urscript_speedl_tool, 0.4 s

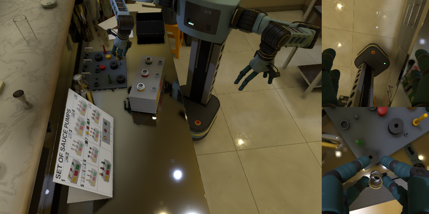R -230 795 968, -28 95 12, 43 1 90, 14, tips 18 -15 131, 19 15 131, -19 18 132, -19 -17 132. L 381 662 634, 0 100 1, -96 0 -27, 112, tips 19 66 131, 19 -66 131, -19 -66 131, -19 66 131. Base. Camera 1000, 0 80 60, 100 0 0

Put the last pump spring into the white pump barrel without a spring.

speedl(in_tool([-0.154, 0.145, -0.084, -0.23, 0.02, 0.72]), a=5) # right
rq_move(223) # right
set_thumb([0.000, 0.000, 0.000]) # right
set_index([0.000, 0.000, 0.000]) # right
set_middle([0.000, -0.006, -0.003]) # right
set_ring([0.000, 0.003, -0.001]) # right
speedl(in_tool([0.000, 0.000, 0.000, 0.00, 0.00, 0.00]), a=5) # left
rq_move(0) # left
set_thumb([0.000, 0.000, 0.000]) # left
set_index([0.000, 0.000, 0.000]) # left
set_middle([0.000, 0.000, 0.000]) # left
set_ring([0.000, 0.000, 0.000]) # left
set_base([0.000, 0.000, 0.000])
